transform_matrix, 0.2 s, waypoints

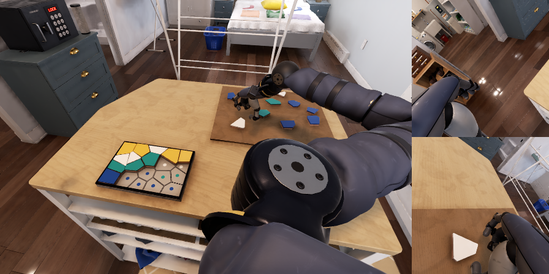R 239 -641 53, 0 0 -100, 91 -42 0, 30, tips 16 15 107, 16 78 107, 6 43 74, -10 40 66, -22 39 60. L 610 -8 232, 1 0 -100, -100 0 -1, 96, tips 15 12 123, 21 -106 124, 4 -106 125, -13 -107 122, -28 -104 102. Base. Head -61 44. Camera 90 -72 494, 35 -63 -70, -88 -48 0
right matrix: 0.422 0.906 0.000 0.239 0.906 -0.422 0.004 -0.641 0.003 -0.002 -1.000 0.053; gripper: 0.030; thumb: 0.016 0.015 0.107; index: 0.016 0.078 0.107; middle: 0.006 0.043 0.074; ring: -0.010 0.040 0.066; little: -0.022 0.039 0.060
left matrix: 0.004 -1.000 0.005 0.610 -1.000 -0.004 0.004 -0.008 -0.004 -0.005 -1.000 0.232; gripper: 0.096; thumb: 0.015 0.012 0.123; index: 0.021 -0.106 0.124; middle: 0.004 -0.106 0.125; ring: -0.013 -0.107 0.122; little: -0.028 -0.104 0.102
base: 0.000 0.000 0.000
head: -1.067 0.772

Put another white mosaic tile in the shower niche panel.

right matrix: 0.423 0.906 -0.001 0.242 0.906 -0.423 0.003 -0.636 0.002 -0.003 -1.000 0.048; thumb: 0.016 0.015 0.106; little: -0.021 0.039 0.059
left matrix: 0.004 -1.000 0.004 0.610 -1.000 -0.004 0.004 -0.008 -0.004 -0.004 -1.000 0.232
base: 0.000 0.000 0.001
head: -1.065 0.772
